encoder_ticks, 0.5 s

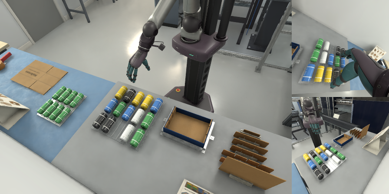R joints -12 13 -10 112 2 18 1, 540 31 279, 0 0 -100, 100 0 0, 96, tips 15 -12 123, 21 106 124, 4 106 125, -13 107 122, -28 104 102. Torso joints 755. Base. Camera 953 608 955, -37 -51 -78, -72 69 -11
1917,2200,1934,3321,2076,2253,2054,96,15,-12,123,21,106,124,4,106,125,-13,107,122,-28,104,102,755,0,0,2048

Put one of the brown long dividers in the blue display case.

1918,2200,1935,3322,2076,2252,2053,96,15,-12,123,21,106,124,4,106,125,-13,107,122,-28,104,102,755,10,44,2188
